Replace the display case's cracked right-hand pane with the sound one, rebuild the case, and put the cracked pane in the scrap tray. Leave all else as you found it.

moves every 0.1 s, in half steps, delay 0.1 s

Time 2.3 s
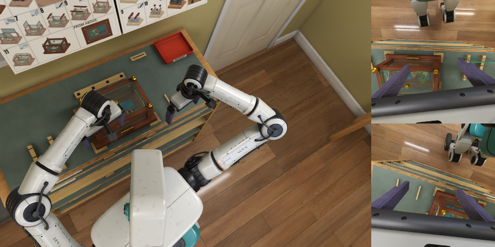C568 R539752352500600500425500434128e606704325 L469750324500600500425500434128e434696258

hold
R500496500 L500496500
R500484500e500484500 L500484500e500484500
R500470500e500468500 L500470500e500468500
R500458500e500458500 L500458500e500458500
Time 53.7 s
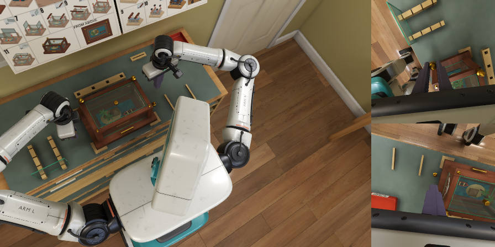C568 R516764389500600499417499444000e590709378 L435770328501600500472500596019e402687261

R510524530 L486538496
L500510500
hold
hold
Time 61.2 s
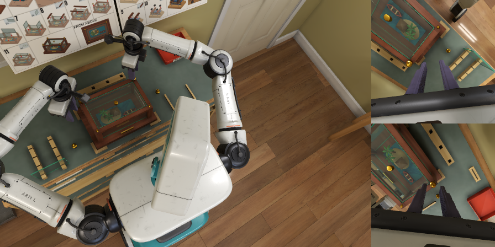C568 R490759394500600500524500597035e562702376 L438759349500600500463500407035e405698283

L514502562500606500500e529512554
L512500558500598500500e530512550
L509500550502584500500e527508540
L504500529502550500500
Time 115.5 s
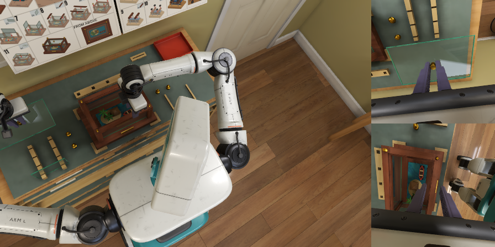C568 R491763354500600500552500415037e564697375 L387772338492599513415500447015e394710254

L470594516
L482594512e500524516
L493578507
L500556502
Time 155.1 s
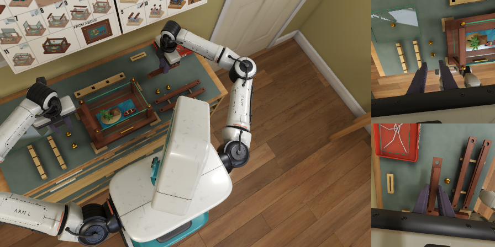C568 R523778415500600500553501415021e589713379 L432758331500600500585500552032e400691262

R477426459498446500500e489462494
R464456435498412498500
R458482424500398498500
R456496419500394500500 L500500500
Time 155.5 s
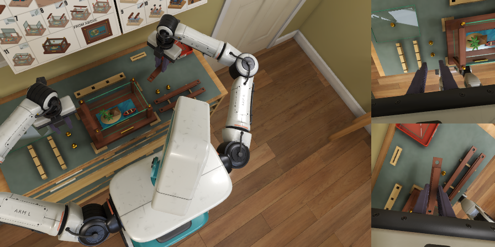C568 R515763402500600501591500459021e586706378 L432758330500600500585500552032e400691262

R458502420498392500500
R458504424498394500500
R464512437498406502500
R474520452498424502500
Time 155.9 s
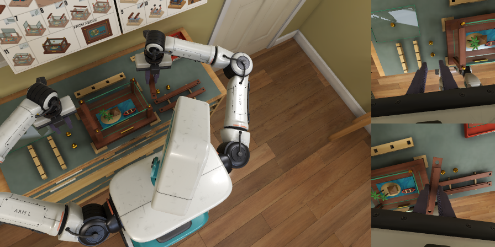C568 R507765386500600500594500535021e581707379 L432758330500600500585500552032e400691262

R487514474500458500500
R495504491500486500500
hold
hold
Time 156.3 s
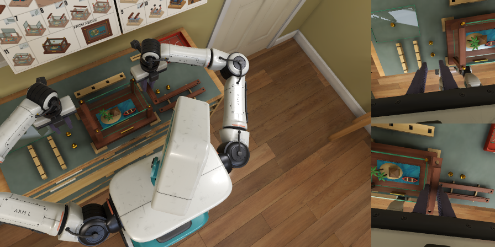C568 R505766382500600500585500552021e579708379 L432758330500600500585500552032e400691262

hold
R496500499
R492500497
R491500495
R491500495
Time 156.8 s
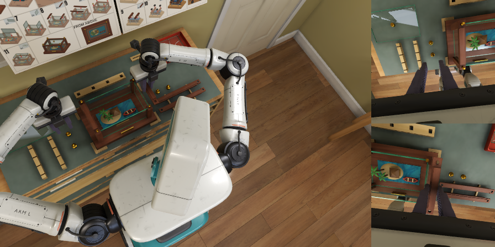C568 R504766382500600500585500552021e578708379 L432758330500600500585500552032e400691262

R489500494
R489500494
R491500495
R491500495
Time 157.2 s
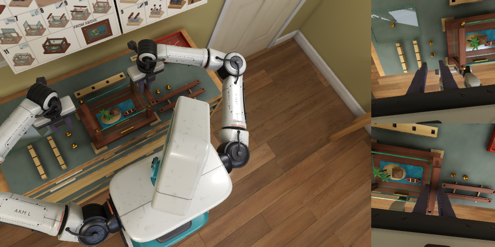C568 R502766381500600500585500552021e576708379 L432758330500600500585500552032e400691262

R491500493
R489500492
R491502495
R494502497
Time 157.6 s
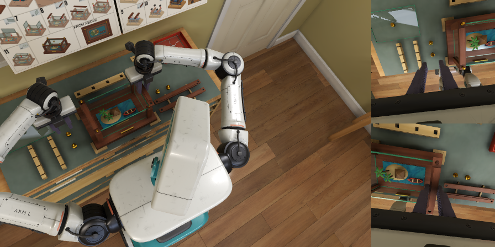C568 R500767380500600500585500552021e574708379 L432758330500600500585500552032e400691262

R498504500
R500506500
R500508500
R500508500500500502500
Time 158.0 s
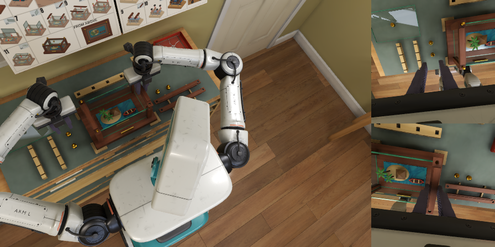C568 R499768379500600500585500552021e574708379 L432758330500600500585500552032e400691262

R502508500497500506500
R502504502492500513500e534508503
R502502502487500520500
R502504500490500517500
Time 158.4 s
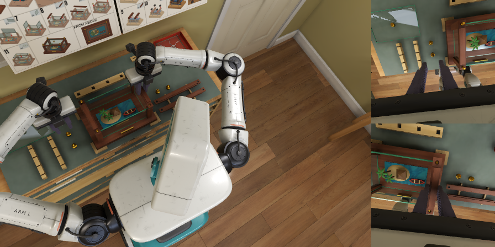C568 R499769380493600496585508552021e580710379 L432758330500600500585500552032e400691262

R502508500
R500508500
R498510500
R500510500503500492500
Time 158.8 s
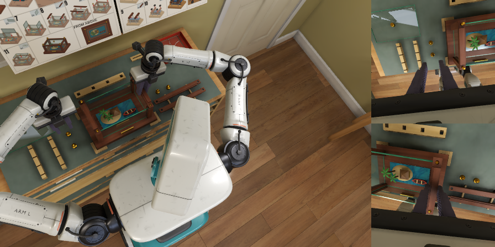C568 R499771379488599493584514552021e582712380 L432758330500600500585500552032e400691262

R500508500508500485500
R498508500510500483500
R498508500510500487500
R500508500507500493500
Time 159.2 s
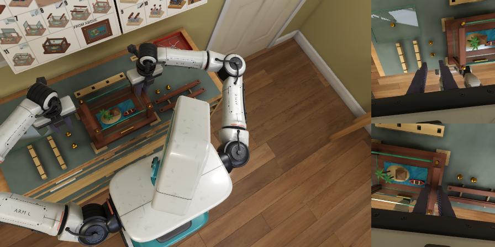C568 R499773379498600498585503552021e575710379 L432758330500600500585500552032e400691262

R500508500
hold
hold
R500502500500500500500
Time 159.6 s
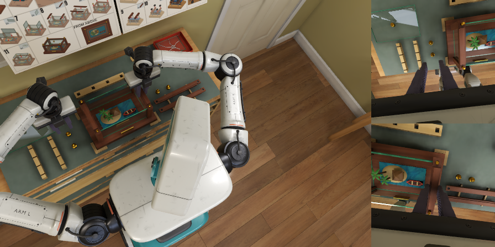C568 R499774379500600500585500552021e574710379 L432758330500600500585500552032e400691262

hold
hold
R500502500500500500515
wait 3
R500498500
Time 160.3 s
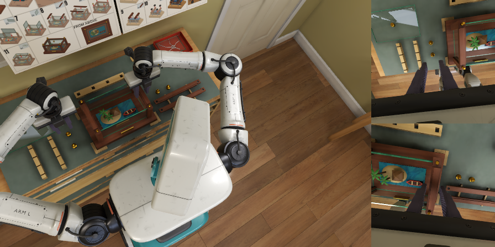C568 R499774379500600500585500552036e574710379 L432758330500600500585500552032e400691262

R500496500
R500492500
R500488500
R500482500
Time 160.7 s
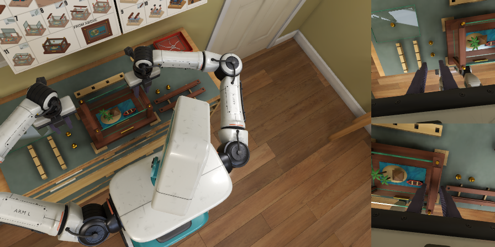C568 R499773379500600500585500552036e574710379 L432758330500600500585500552032e400691262

R500478500
R508472503500508500500
R527464512500528500500
R549464523500544500500
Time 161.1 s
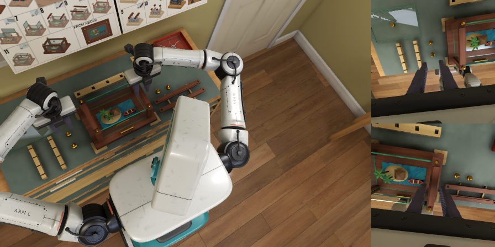C568 R500767380500600500588500548036e577707379 L432758330500600500585500552032e400691262

R570478534500550500500
R583494539498552500500
R589500540498552500500
R589500540500550500500
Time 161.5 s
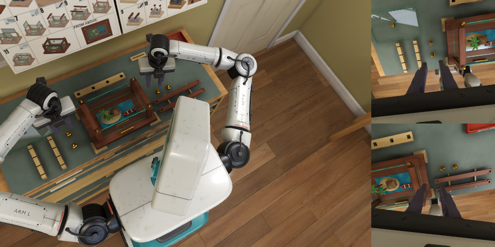C568 R514763386499600500599501516036e588707378 L432758330500600500585500552032e400691262

R589500542500550498500e575502480
R589502542500552498500e570502477
R589502540500552498500
R584514537500554498500
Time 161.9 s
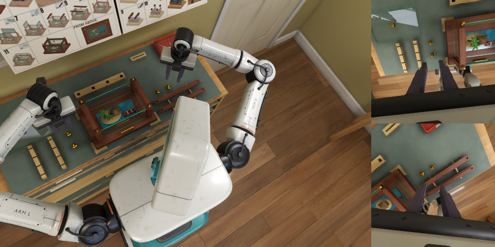C568 R534763395499600500597501477036e605708374 L432758330500600500585500552032e400691262

R568544531500560500500
R545570522500562500500
R521586511500558498500
R506590503500550498500
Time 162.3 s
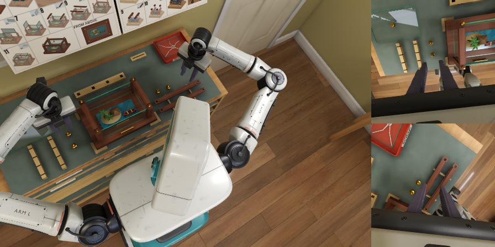C568 R549772402499600500578501437036e616713369 L432758330500600500585500552032e400691262

R500582500500542500500
R500560500500530500500
R498528500500514500500
R498506500
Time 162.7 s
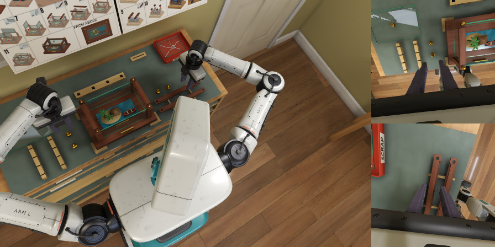C568 R549790402500600500553500415036e617719369 L432758331500600500585500552032e400691262

hold
R500500500500500500500
R500506500
R500520500e500498500
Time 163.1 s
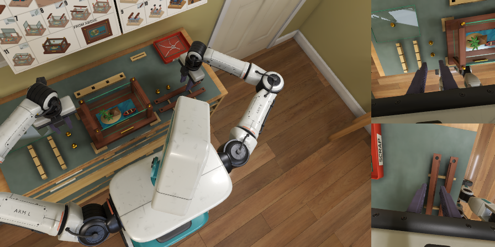C568 R549791402500600500552500415036e617719370 L432758330500600500585500552032e400691262

R500532500
R498538502
R500540500
R500536500
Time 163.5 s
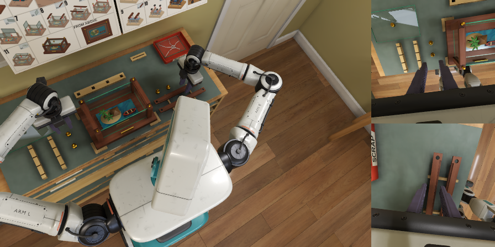C568 R549799402500600500552500415036e616720370 L432758330500600500585500552032e400691262

R500526500
R500512500
hold
R500500500
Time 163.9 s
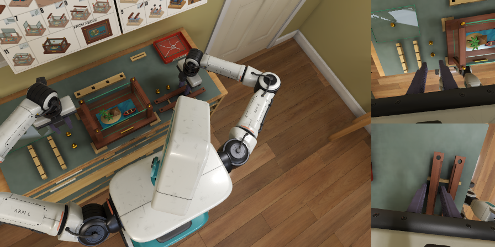C568 R549802402500600500552500415036e616722370 L432758330500600500585500552032e400691262

R500500500500500500464
hold
hold
hold
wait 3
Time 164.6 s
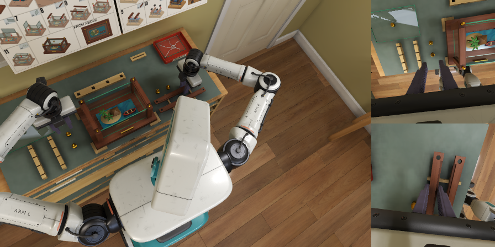C568 R549802402500600500552500415021e616722370 L432758330500600500585500552032e400691262

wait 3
R500494500
R500490500
R500484500
R500476500
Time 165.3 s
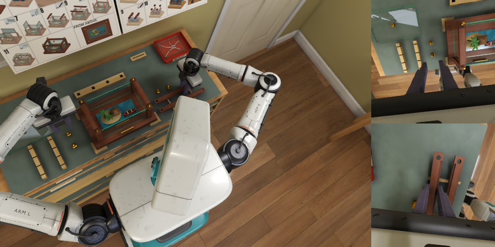C568 R549800402500600500552500415021e616721370 L432758330500600500585500552032e400691262

R500452500
R500428500
R500410500
R498402500500500500500
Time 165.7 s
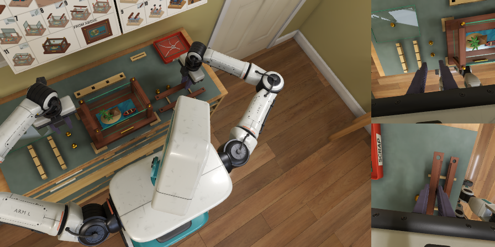C568 R549786402500600500552500415021e617717369 L432758330500600500585500552032e400691262

R490400497e492464501
R477406493e477458507
R448434483
R421466473
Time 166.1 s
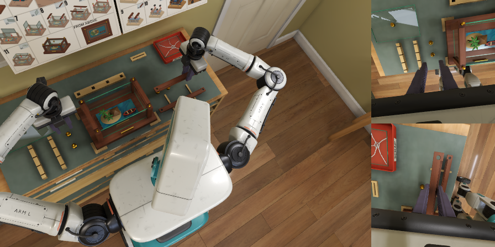C568 R545767401500600500552500415021e615711370 L432758330500600500585500552032e400691262

R405488471
R401496469
R401500469
R401500469
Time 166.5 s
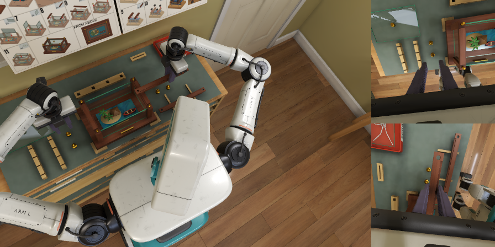C568 R525765395501600500552500415021e599707376 L432758330500600500585500552032e400691262

R399500468
R399500468
R402500467
R404500467
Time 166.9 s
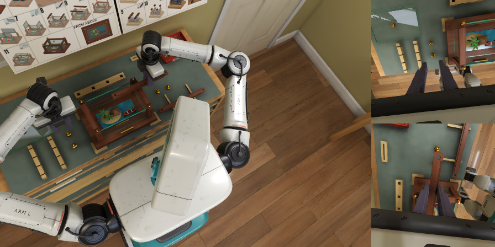C568 R503765388501600500552500415021e579705378 L432758330500600500585500552032e400691262

R401500469
R403502471
R419512475
R440520480
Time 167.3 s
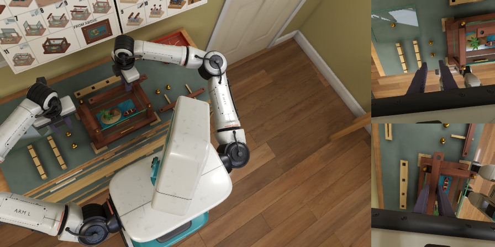C568 R482765381501600500552499415021e558704376 L432758330500600500585500552032e400691262

R469516490
hold
hold
hold
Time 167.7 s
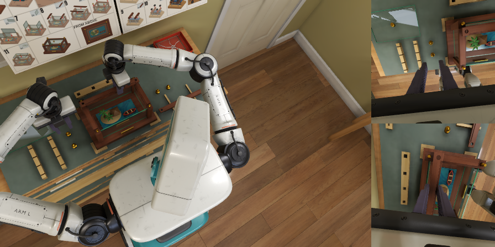C568 R476768379500600500552500415021e551706374 L432758330500600500585500552032e400691262

hold
R497500504
R495500507
R495500509
R494498511
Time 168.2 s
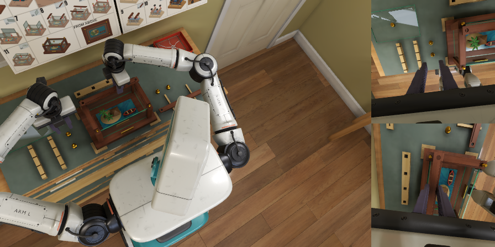C568 R475768380500600500552500415021e550706373 L432758330500600500585500552032e400691262

R493500509
R493502509
R495504509
R495504509
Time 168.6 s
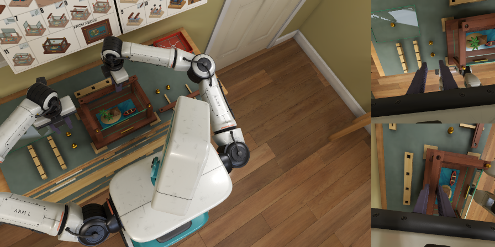C568 R474768382500600500552500415021e548706373 L432758330500600500585500552032e400691262

R495504507
R495506505
R498508502
R500508500
